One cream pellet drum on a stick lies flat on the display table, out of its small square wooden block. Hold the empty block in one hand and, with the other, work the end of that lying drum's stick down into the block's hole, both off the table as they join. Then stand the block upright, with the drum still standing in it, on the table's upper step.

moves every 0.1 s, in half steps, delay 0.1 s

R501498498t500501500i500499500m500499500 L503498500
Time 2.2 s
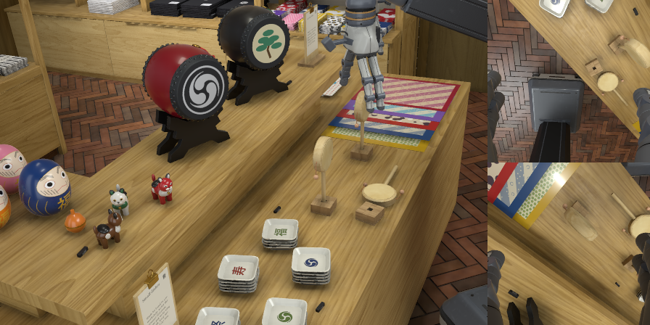C530 R577644663501600500529500404126t500425646i512574647m488574647e597591651 L551627538500600500471500596126t500575645i512426647m488426647e575575534

R499504487499498502500t500509500i500491500m500491500
R496518468499494502500t500512500i500488500m500488500
R494534444499490504500t500511499i500489499m500489499
R489548423498488506500t500508499i500490499m500490499
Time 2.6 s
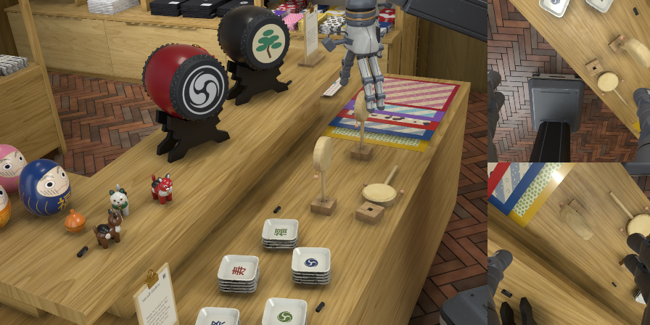C530 R577647659500600499531499405111t500435646i512563647m488563647e597593649 L551627538500600500471500596126t500575645i512426647m488426647e575576534

R488560405498486506500t500506500i500490500m500490500 L501496498
R486566393497482508500t500506500i500495500m500495500
R485570388496480509500t500506500i500496500m500496500
R486570386494480508500t500499500i500496500m500496500
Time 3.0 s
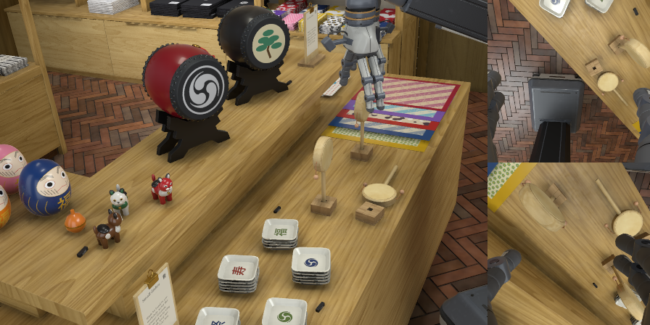C530 R574660639495600498542500409093t500444646i512554647m488554647e599603634 L551627538500600500471500596126t500575645i512426647m488426647e575575534

R488570387494480508500t500509501i500487500m500487500
R487570389494480508500t500503500i500499500m500499500
R487572389493478510500t500511500i500494500m500494500
R484574389493478510500t500498499i500506500m500506500
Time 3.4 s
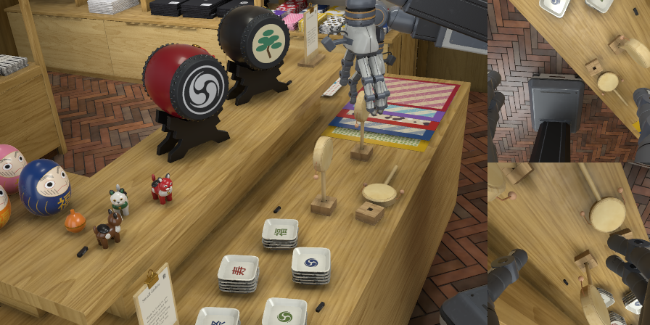C530 R571675616491599493554499416080t500449646i512547647m488547647e600616618 L551627538500600500471500596126t500575645i512426647m488426647e575575534

R484576392491478509500
R484576392491476509500i500505500m500505500
R489578393490476510500
R495580395490478510500
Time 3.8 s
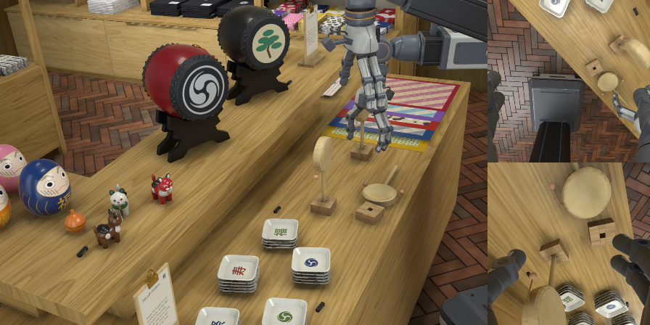C530 R567691594487598486567499426086t500447645i512551647m488551647e600629604 L551627538500600500471500596126t500575645i512426647m488426647e575575534

R501580407490480510500
R507576419493484510500
R509566440494488508500
R509556464
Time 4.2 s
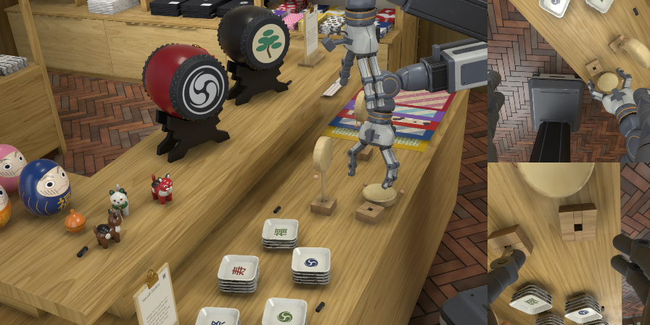C530 R567707576483596479576500435087t500447645i512551647m488551647e602643592 L551627538500600500471500596126t500575645i512426647m488426647e575575534

R505536484498498503500
R504516495
hold
R502496501
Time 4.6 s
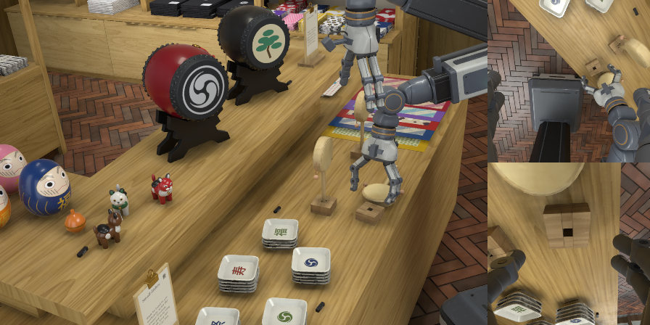C530 R568714572481596478577500437087t500447645i512551647m488551647e604650589 L551627538500600500471500596126t500575645i512426647m488426647e575575534

hold
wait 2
R503494500
hold
hold
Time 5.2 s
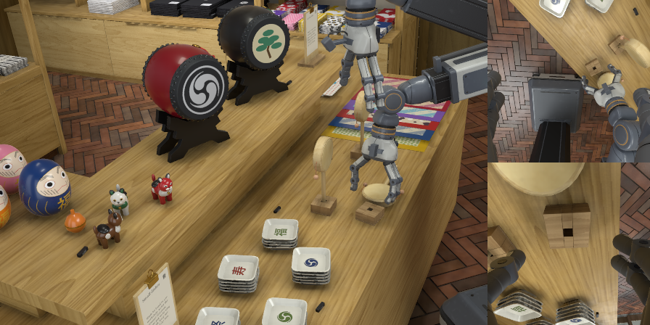C530 R568714572481596477577500437087t500447645i512551647m488551647e604650589 L551627538500600500471500596126t500575645i512426647m488426647e575575534

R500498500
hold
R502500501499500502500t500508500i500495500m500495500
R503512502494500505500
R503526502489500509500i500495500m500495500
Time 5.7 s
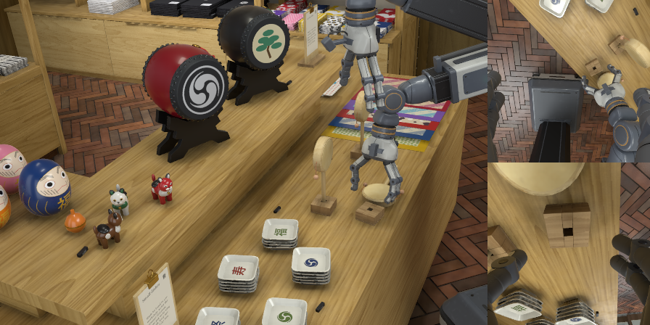C530 R568714572481595477577500437081t500451645i512549647m488549647e604650589 L551627538500600500471500596126t500575645i512426647m488426647e575575534

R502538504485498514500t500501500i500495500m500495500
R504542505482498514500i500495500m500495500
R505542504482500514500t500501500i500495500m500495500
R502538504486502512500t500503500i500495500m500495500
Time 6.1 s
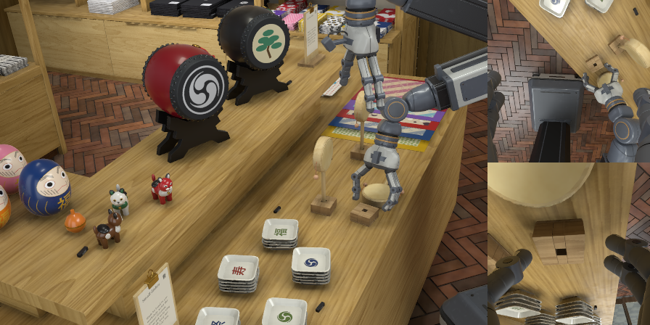C530 R568722573473590466578500437072t500454645i512543647m488543647e608657594 L551627538500600500471500596126t500575645i512426647m488426647e575575534

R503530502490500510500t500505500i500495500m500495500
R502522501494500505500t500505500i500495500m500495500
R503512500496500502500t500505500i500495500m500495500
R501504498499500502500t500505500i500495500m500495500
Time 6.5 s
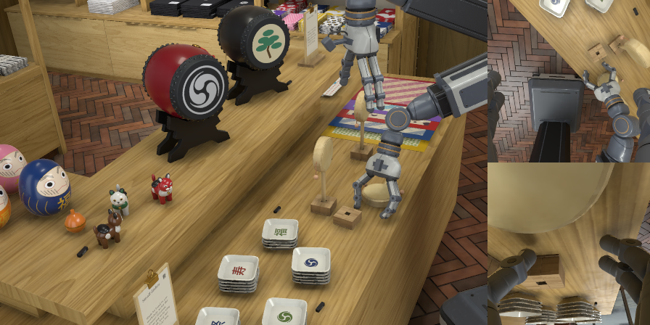C530 R569728573468586460578500437061t500459645i512538647m488538647e611665598 L551627538500600500471500596126t500575645i512426647m488426647e575575534

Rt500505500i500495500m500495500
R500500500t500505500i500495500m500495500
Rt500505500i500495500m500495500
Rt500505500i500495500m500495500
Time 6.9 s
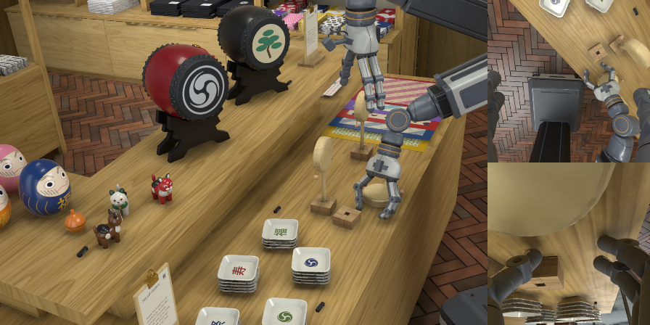C530 R569728573468586460578500437052t500465645i512536647m488532647e611665598 L551627538500600500471500596126t500575645i512426647m488426647e575575534

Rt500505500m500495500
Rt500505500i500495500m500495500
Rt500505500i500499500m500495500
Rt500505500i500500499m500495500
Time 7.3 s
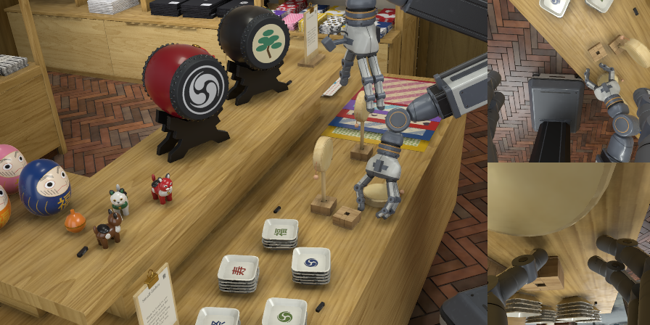C530 R569728573468586460578499437042t500471645i512535647m488526647e611665598 L551627538500600500471500596126t500575645i512426647m488426647e575575534

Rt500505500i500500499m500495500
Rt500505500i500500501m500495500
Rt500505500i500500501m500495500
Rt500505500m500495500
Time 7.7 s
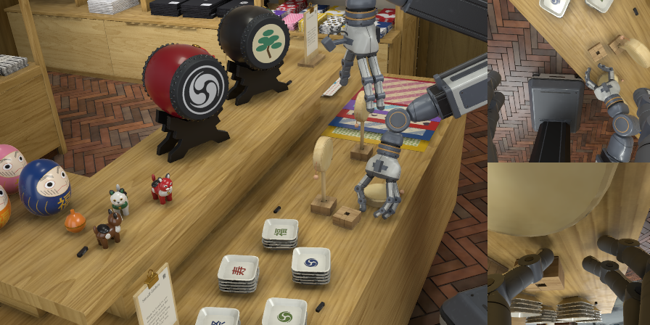C530 R568728573468586460578500437034t500477645i512536646m488520647e611665598 L551627538500600500471500596126t500575645i512426647m488426647e575575534

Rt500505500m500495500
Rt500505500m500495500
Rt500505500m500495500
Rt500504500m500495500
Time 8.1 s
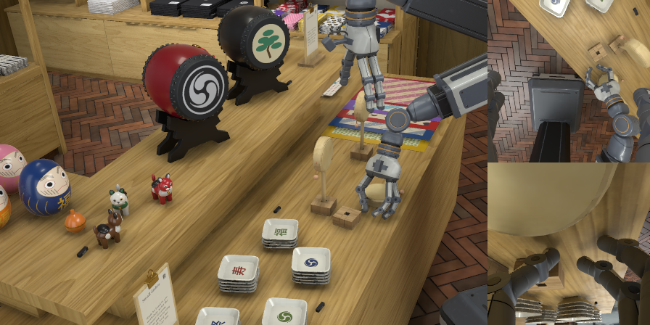C530 R568728573468586460578500437025t500483645i512536646m488515647e611665598 L551627538500600500471500596126t500575645i512426647m488426647e575575534

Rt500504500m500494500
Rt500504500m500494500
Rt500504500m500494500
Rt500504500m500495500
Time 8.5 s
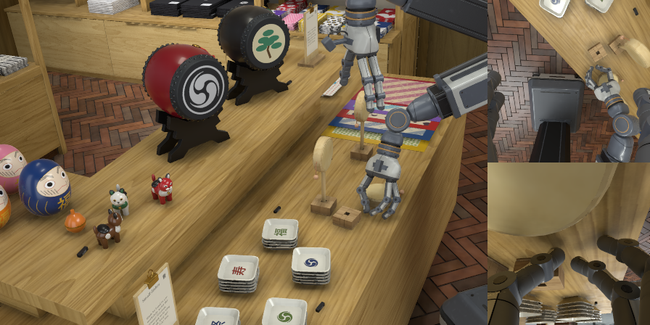C530 R568728573468586460578500437017t500488645i512536646m488508647e611665598 L551627538500600500471500596126t500575645i512426647m488426647e575575534

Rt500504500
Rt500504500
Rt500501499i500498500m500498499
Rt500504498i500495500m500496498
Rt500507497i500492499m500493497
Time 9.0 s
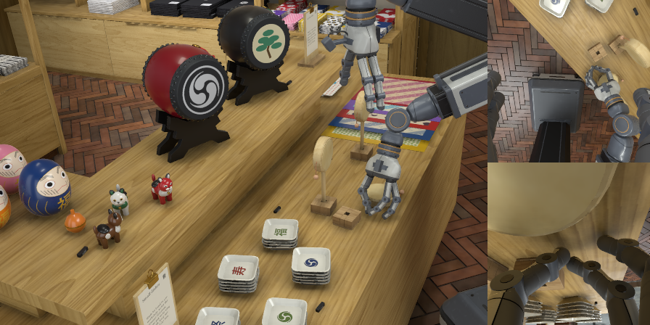C530 R568728573468586460578500437010t500493645i512536646m488504647e611665598 L551627538500600500471500596126t500575645i512426647m488426647e575575534

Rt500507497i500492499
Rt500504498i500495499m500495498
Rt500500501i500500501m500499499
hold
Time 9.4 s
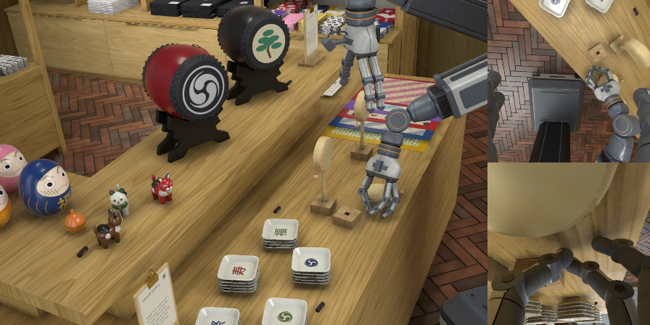C530 R568728573468586460578500437005t500495645i512530646m488503646e611666598 L551627538500600500471500596126t500575645i512426647m488426647e575575534

Ri500501501
Rt500501499
Rt500502499i500500501
Ri500500501
Ri500501500
Ri500501500
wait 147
R497484500500502500500t500499500m500499500
R492470501498504499500t500485503i500507501m500514503
R476454502498512496500t500466503i500516501m500535503
R460450503497520493500t500462501i500520500m500540500
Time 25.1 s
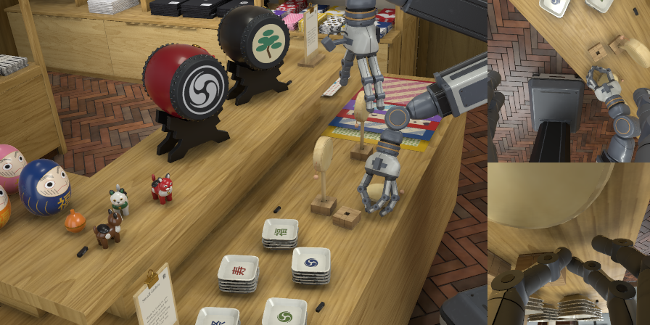C530 R568726573468586460577499436010t500492645i512532646m488506647e610663598 L551627538500600500471500596126t500575645i512426647m488426647e575575534

R453452500497532493500t500467498
R452462495497540493500m500520497
R461472489498544496500
R468480486500544500500
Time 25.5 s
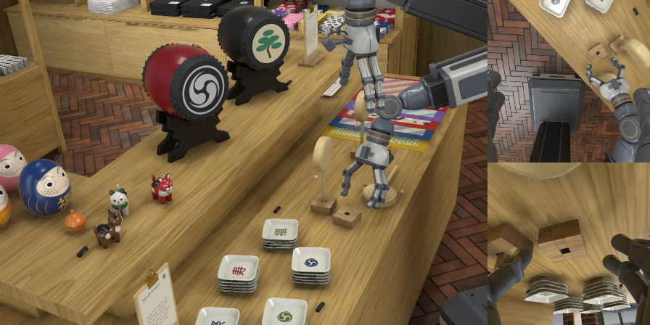C530 R559717573464587466562495422080t500451646i512550647m488545647e604656595 L551627538500600500471500596126t500575645i512426647m488426647e575575534

R477486484502544504500
R483492483503544507500t500499500
R489494482503544507500
R493496483503544510500
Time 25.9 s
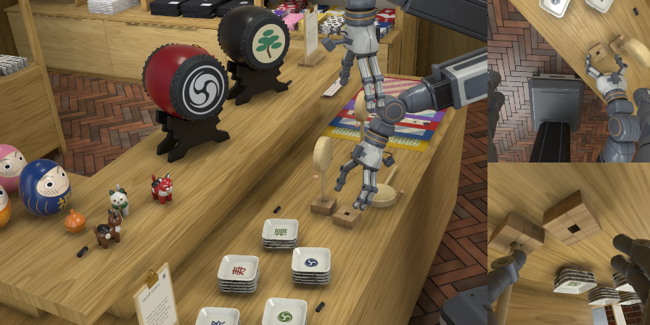C530 R553715571455587479536496407086t500448645i512551647m488551646e604655587 L551627538500600500471500596126t500575645i512426647m488426647e575575534

R496498482503544510500
R499498484503544510500
R501498486503544510500
R505498486503544512500
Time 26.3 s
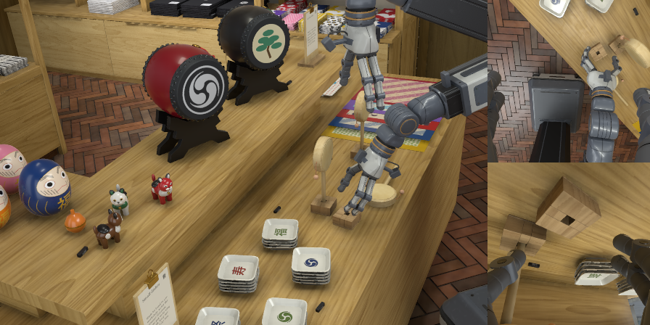C530 R551714568446584496506500400086t500448645i512551647m488551646e607656576 L551627538500600500471500596126t500575645i512426647m488426647e575575534

R508496486505544514500
R511496488505544514500
R514496488503544512500
R517498487502542514500
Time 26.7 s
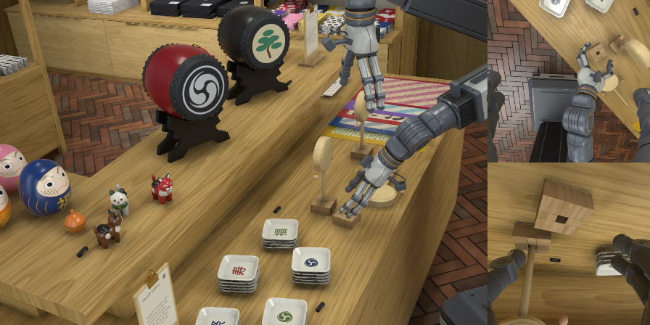C530 R552714565440579517476502403087t500447645i512551647m488551646e610658565 L551627538500600500471500596126t500575645i512426647m488426647e575575534

R519496487502540514500
R518496489503536512500
R514496491501528508500
R510498493501520506500
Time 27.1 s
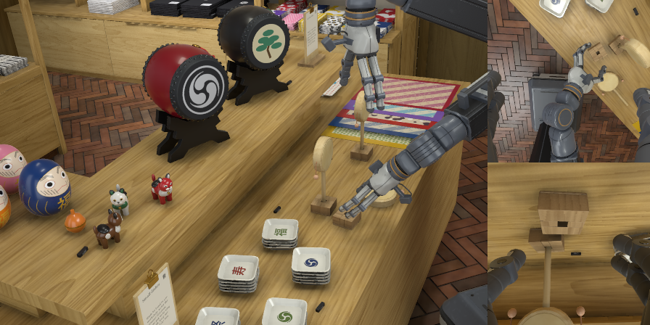C530 R555714564441572535450501413087t500447645i512551647m488551646e612661554 L551627538500600500471500596126t500575645i512426647m488426647e575575534

R507498497500510503500
hold
hold
hold
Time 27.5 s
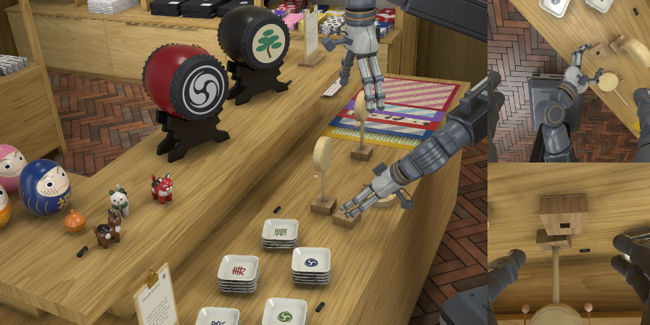C530 R557714563442571540443500418087t500447645i512551646m488551646e612662551 L551627538500600500471500596126t500575645i512426647m488426647e575575534

hold
R498508503t500505500i500496500m500495500
R494522508500502500500t500506500i500495500
R491534513i500495500m500495500
R489540512i500495500m500495500
R489540512i500495500m500495500
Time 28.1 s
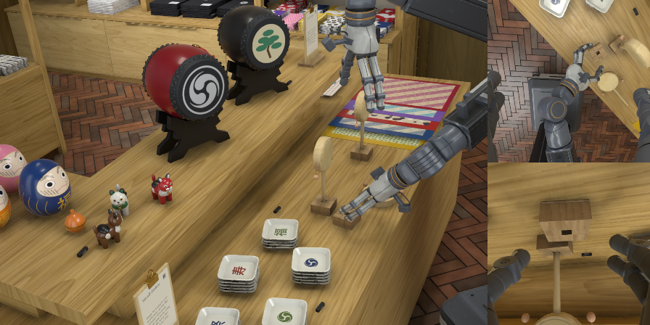C530 R556718564442571541442500419077t500453645i512547646m488547646e610665552 L551627538500600500471500596126t500575645i512426647m488426647e575575534

R490538510t500501500i500495500m500495500
R491530509t500502500i500495500m500495500
R494520505t500504500i500495500m500495500
R498510503t500505500i500495500m500495500
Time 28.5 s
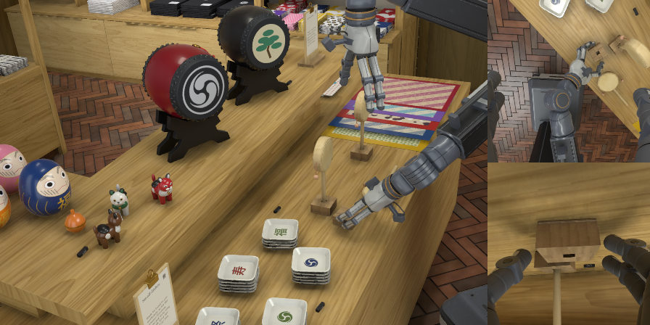C530 R553726566442571541442500419070t500454645i512542646m488541646e608672553 L551627538500600500471500596126t500575645i512426647m488426647e575575534

R500504503t500505500i500495500m500495500
R502502501t500505500i500495500m500495500
Rt500505500i500495500m500495500
Rt500505500i500495500m500495500
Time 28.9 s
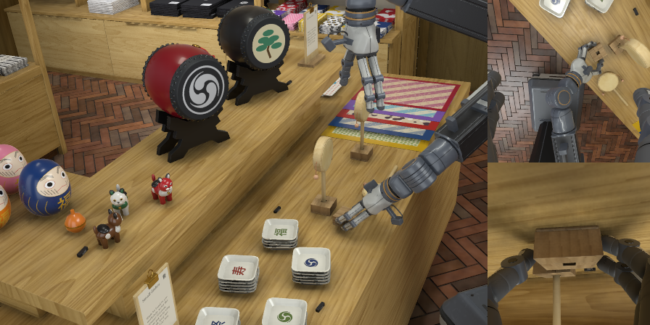C530 R553728567442571541442500419059t500460645i512536646m488536646e607674553 L551627538500600500471500596126t500575645i512426647m488426647e575575534

Rt500505500i500495500m500495500
Rt500499500i500499500m500500501
Rt500503500i500498500m500498500
Rt500507499i500496499m500495499
Rt500510498i500494499m500493498
hold
Rt500510499i500492499m500492499
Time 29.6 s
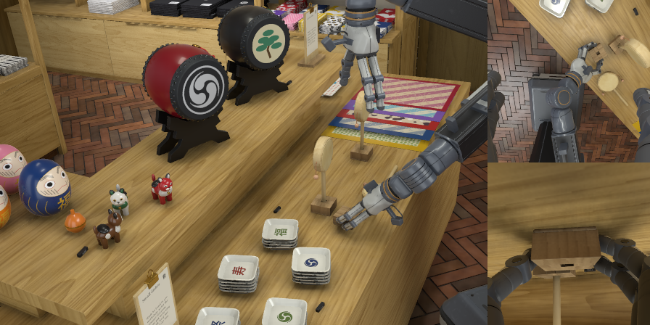C530 R553728567442571541442500419052t500463645i512533646m488532647e607674553 L551627538500600500471500596126t500575645i512426647m488426647e575575534

R500494500t500509499 Lt500496500i500504500m500504500
R501478498 Lt500496501i500503501m500503501
R501458496500498500500i500493499 Lt500486504i500511503m500511503
R495436489500490500500 Lt500496501i500503501m500503501
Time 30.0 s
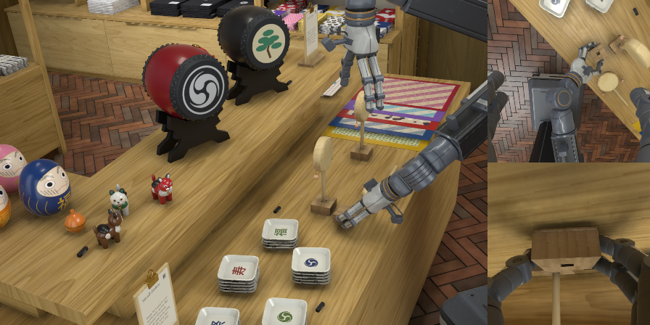C530 R553726567442571541442500418051t500464645i512532647m488532647e607673553 L551627538500600500471500596125t500571646i512429647m488429647e575575534

R490416483500480500500 Lt500488503i500510503m500510503
R483398475500468500500 Lt500503499i500498499m500498499
R477386471502458501500 Lt500493501i500506501m500506501
R468382472502448501500 Lt500504498i500496498m500496498
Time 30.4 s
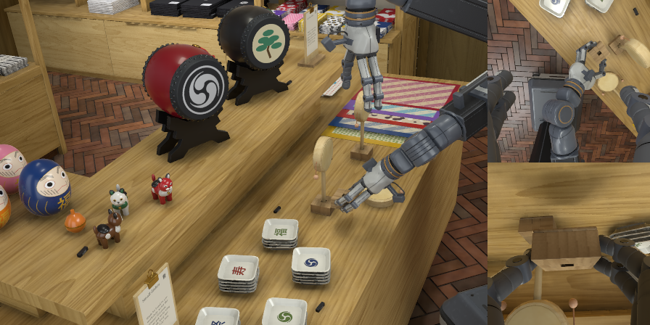C530 R550709562437571531456500410051t500464645i512532647m488532647e609660555 L551627538500600500471500596111t500564648i512435649m488435649e575575534

R465384477500442500500 Lt500507497i500495498m500495498
R464390489500438500500
R466396503500436500500
R470400518502436501500
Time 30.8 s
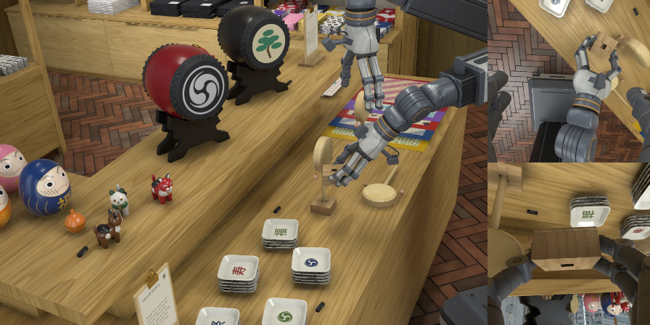C530 R542686558430572503495500400051t500464645i512532647m488532647e608642564 L551627538500600500471500596120t500569646i512432647m488432647e575575534

R473404530502436501500
R478408541502436501500
R482410551500436500500
R488412558499438502500
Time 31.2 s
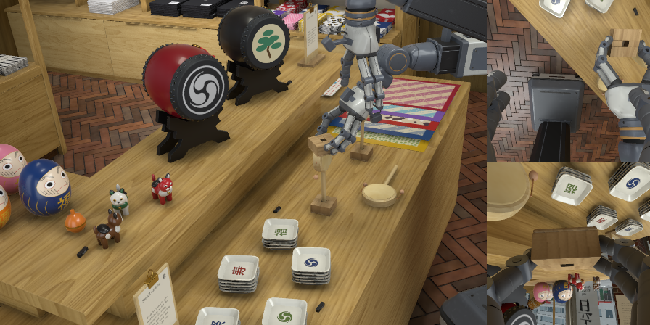C530 R537668564436572474538500408051t500464645i512532647m488532647e602627581 L551627538500600500471500596122t500571645i512431647m488431647e575575534

R491416563500438503500 L503500502
R494424560500444503500 L510518510500502500500
R496436554502454501500 L518542523500504500500
R496452539500466500500 L527568537500506500500
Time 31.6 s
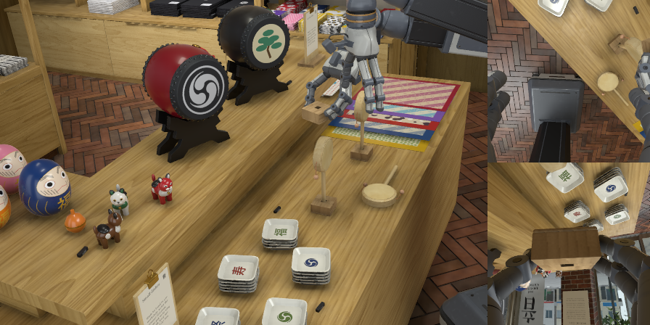C530 R535652575451572450571500430051t500464645i512532647m488532647e591614602 L552630539500600500472500596122t500571645i512431647m488431647e575577535

R500466527500476500500 L535588547500508500500
R499480514500486500500 L540604557502510501500
L544610562503510500500
L543614566503510500500
